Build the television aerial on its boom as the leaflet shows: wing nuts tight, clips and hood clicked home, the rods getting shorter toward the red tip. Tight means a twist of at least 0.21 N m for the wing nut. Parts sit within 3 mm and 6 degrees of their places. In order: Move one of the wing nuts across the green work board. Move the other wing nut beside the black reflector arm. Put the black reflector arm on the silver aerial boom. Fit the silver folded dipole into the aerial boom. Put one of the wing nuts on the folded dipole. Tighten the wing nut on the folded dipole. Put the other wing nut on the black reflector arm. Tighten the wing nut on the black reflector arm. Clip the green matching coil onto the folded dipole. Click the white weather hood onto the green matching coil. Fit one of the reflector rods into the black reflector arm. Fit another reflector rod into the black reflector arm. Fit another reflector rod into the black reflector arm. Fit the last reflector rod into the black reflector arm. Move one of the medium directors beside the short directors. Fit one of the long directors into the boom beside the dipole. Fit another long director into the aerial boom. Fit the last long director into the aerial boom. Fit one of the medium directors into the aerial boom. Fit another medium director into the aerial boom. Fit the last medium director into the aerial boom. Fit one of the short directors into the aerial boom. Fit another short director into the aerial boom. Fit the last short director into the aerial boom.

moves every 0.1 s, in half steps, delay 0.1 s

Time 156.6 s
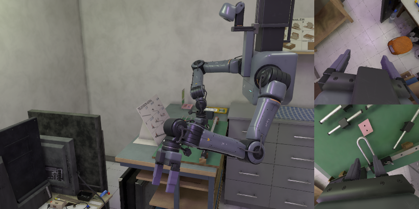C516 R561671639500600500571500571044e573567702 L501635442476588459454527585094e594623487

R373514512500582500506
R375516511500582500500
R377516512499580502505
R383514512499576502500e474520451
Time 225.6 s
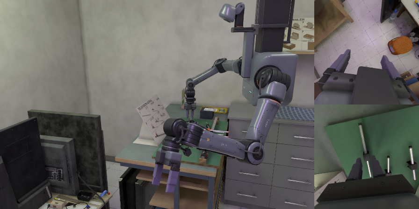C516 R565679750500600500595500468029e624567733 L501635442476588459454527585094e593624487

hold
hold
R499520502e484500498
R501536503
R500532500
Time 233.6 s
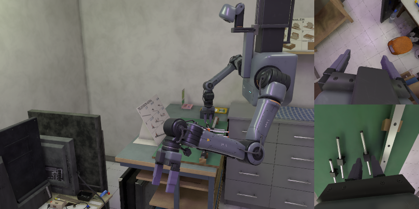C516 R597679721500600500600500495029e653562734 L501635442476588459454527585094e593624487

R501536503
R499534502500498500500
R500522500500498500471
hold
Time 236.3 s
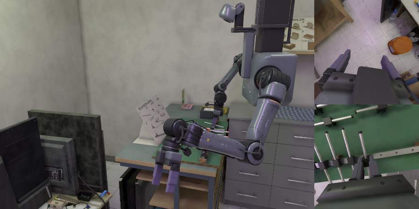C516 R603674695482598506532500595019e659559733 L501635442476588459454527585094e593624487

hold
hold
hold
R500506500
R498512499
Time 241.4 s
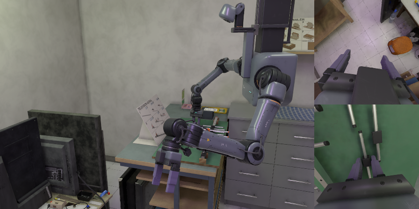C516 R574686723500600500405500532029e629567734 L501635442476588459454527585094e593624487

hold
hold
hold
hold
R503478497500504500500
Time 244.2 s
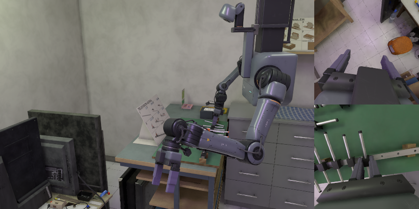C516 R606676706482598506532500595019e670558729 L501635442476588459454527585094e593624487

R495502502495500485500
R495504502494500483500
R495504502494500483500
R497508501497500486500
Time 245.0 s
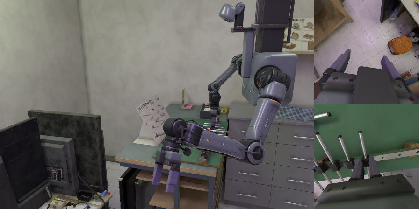C516 R605678706500600500532500595019e656561733 L501635442476588459454526585094e593624487

R500502500
R500500500
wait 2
R499500502500500500510
hold
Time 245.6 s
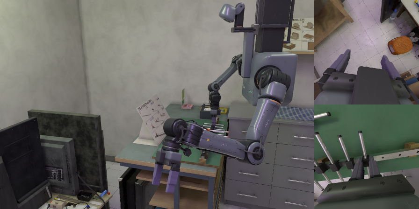C516 R605678706500600500532500595019e656561733 L501635442476588459454527585094e593624487

hold
R500500500
R501488498
R501468498
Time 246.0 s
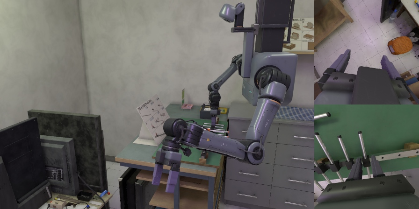C516 R605677706500600500532500595029e657561733 L501635442476588459454527585094e593624487

R486458492500516500500
R457460477500544500500
R433474463500566500500
R421492456501582498500
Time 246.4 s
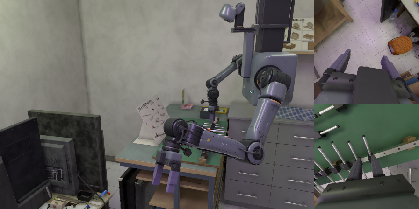C516 R597669702499600500559500581029e652561734 L501635442476588459454527585094e593624487

R416502452501588498500
R416504450500590500500
R416506452500590500500
R416506452500590500500e391510481
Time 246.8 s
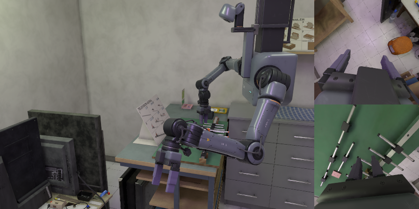C516 R579670691500600500597500526029e626565734 L501635442476588459454527585094e593624487

R419512453500584500500e398508475
R428524459500576500500e410512471
R451534470500556500500
R479538488499526502500
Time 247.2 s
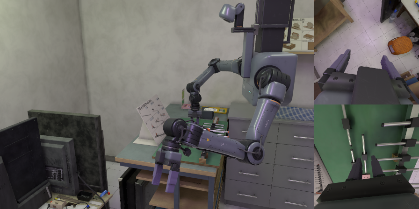C516 R564674683500600500597500475029e610567729 L501635442476588459454527585094e593624487

R496530499
R502514501500500500500
hold
hold
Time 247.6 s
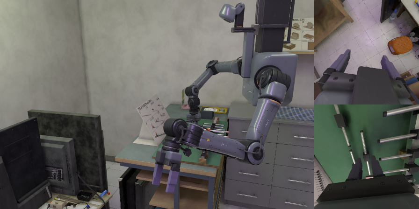C516 R563679682500600500595500468029e606570727 L501635442476588459454527585094e593624487

hold
hold
R499518502
R499536502500502500500
R502532501
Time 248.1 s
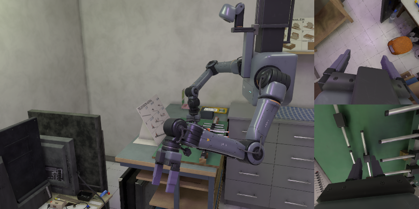C516 R563683682500600500595500468029e605572726 L501635442476588459454526585094e593624487

R503520499500500500471
R500510500
hold
hold
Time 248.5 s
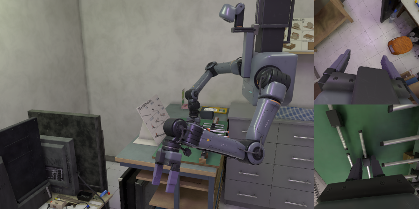C516 R563686682500600500595500468025e604573726 L501635442476588459454527585094e593624487

hold
hold
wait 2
R500476500
R504448501500498500500
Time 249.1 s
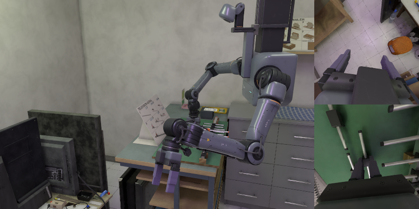C516 R563685682500600500595500468019e604573726 L501635442476588459454527585094e593624487

R513424511502488501500
R530414522503472499500
R560438545507444498500
R587472564511422498500
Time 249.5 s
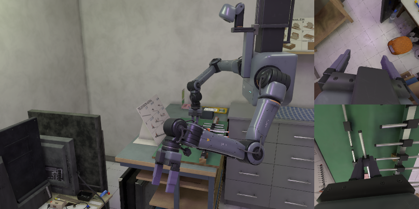C516 R567668686499600502599501484019e612567730 L501635442476588459454526585094e593624487

R595498569511414500500
R590508567510416502500
R583508563509420504500
R577508556509426506500e642486489
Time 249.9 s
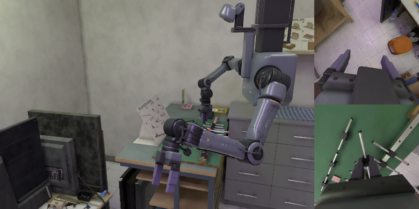C516 R590668702494599509585500552019e645562735 L501635442476588459454526585094e593624487

R573508554506428507500e640478477
R572508552504428506500e621458470
R573508554506430507500e592434467
R552514542505446509500e554446476
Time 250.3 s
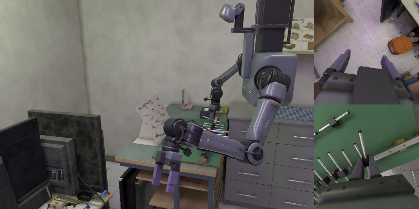C516 R606670714485599508546500589019e671553729 L501635442476588459454526585094e593624487

R531526525502468505500e516478491
R510524508499486502500
R502512501
hold
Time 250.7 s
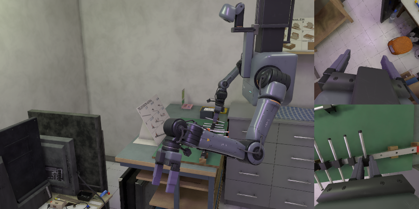C516 R610674717482598506532500595019e673550728 L501635442476588459454526585094e593624487

hold
hold
hold
hold
R500508500
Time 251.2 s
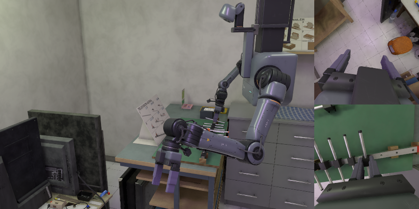C516 R610674717482598506533500595019e673551728 L501635442476588459454527585094e593624487

R500514500
R497510501
R495502502501500498500
R495500502498500493500
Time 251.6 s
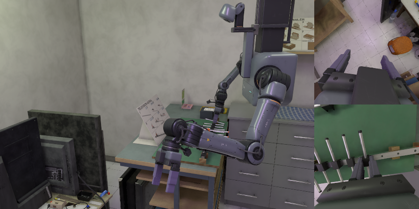C516 R610676717483598506533500595019e671552729 L501635442476588459454527585094e593624487

R493502502495500485500
R493504502494500483500
R496506500495500485500
R497508501496500488500
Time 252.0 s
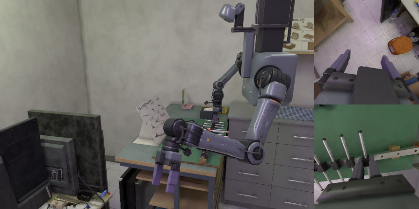C516 R610677717494600502532500595019e665554731 L501635442476588459454527585094e593624487

R500512500497500490500
R500514500
R500512500
R500506500
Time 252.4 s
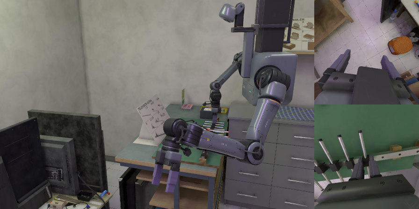C516 R610678717500600500532500595019e660556732 L501635442476588459454527585094e593624487

R500502500
R500500500
hold
hold
R500500500500500500510
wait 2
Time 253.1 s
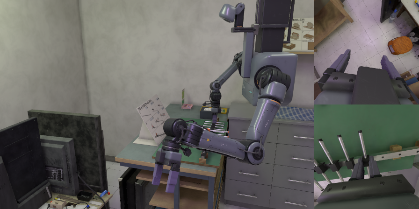C516 R610678717500600500532500595019e660556732 L501635442476588459454527585094e593624487

hold
hold
hold
R500488500
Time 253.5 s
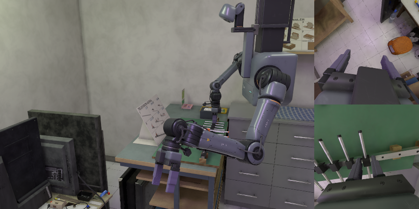C516 R610678717500600500532500595029e660556732 L501635442476588459454527585094e593624487

R500470500
R483460500500484500500
R455462495500458500500
R429478489500436500500
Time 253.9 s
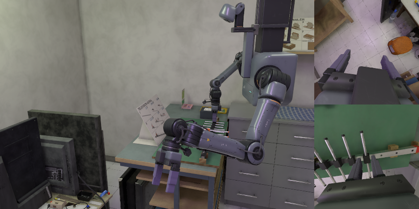C516 R607672717500600500523500597029e661554732 L502635442476588459454527585094e593624487

R414498488500422500500
R408510488501414498500
R406512487501414498500
R406512487500414500500
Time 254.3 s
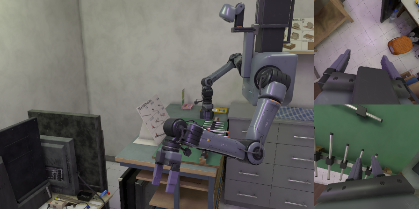C516 R590671715500600500471500596029e648559734 L501635442476588459454527585094e593624487

R408514488500414500500
R412514489500416500500
R418512489500422500500e423518489
R439516491500442500500e438510489
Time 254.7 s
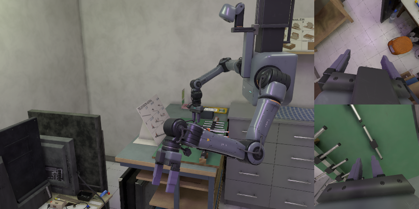C516 R570674712500600500419500558029e630567734 L501635442476588459454527585094e593624487

R465524497502470501500e467516491
R490526498500488500500e487514495
R500514500e496504499
Re500500500
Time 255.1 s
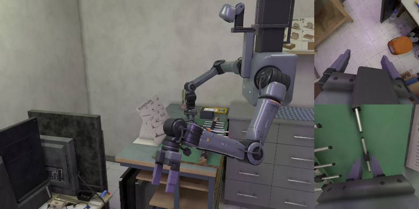C516 R561679711501600500405500532029e620570732 L501634442476588459454527585094e593624487

hold
hold
hold
hold
R500520500
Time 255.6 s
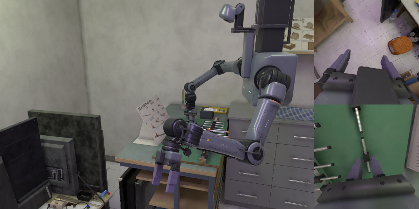C516 R561679711500600500405500532029e620570732 L501635442476588459454527585094e593624487

R501536498
R501534498
R500522500500500500471
hold
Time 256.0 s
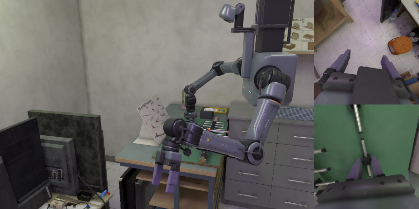C516 R561685711500600500405500532029e618573731 L501635442476588459454527585094e593624487

R502502501
hold
hold
hold
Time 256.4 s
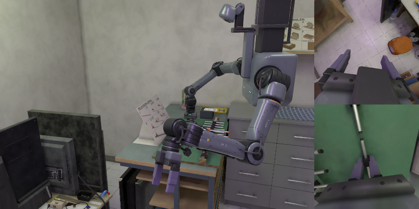C516 R561686711500600500405500532019e618573731 L501635442476588459454527585094e593624487

hold
hold
R500476500
R502450501500502500500
R520430508497518501500
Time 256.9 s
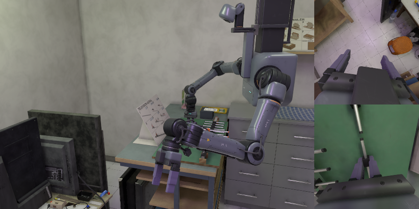C516 R562682711500600500405500533019e619572731 L501635442476588459454527585094e593624487

R548424514495540502500
R579448524494564504500
R600480530491584505500
R608494532491592507500
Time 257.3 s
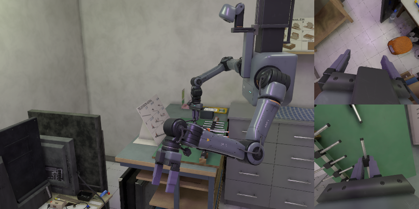C516 R574669715497600497424499565019e635565735 L501635442476588459454526585094e593624487

R609498534494594510500e630456486
R608498538496592511500e626460474
R608498536496592511500e622460464
R600504535500586511500e601466460
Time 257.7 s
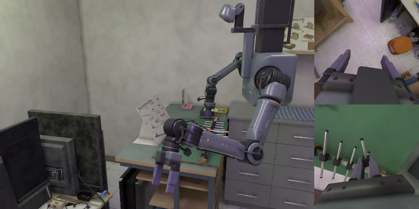C516 R601668724486599499495500600019e669553729 L501634442476588459454526585094e593624487

R587512530501574509500e577476463
R555522519502546507500e540492479
R520530508501518503500e507506498
R501522503e489512506
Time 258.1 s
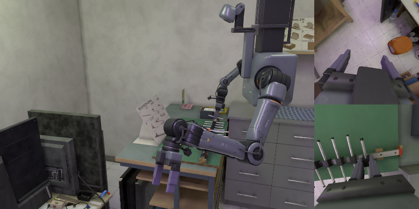C516 R614672728482598506532500595019e680550724 L502635442476588459454526585094e593624487

R497508501e490502505
hold
hold
hold
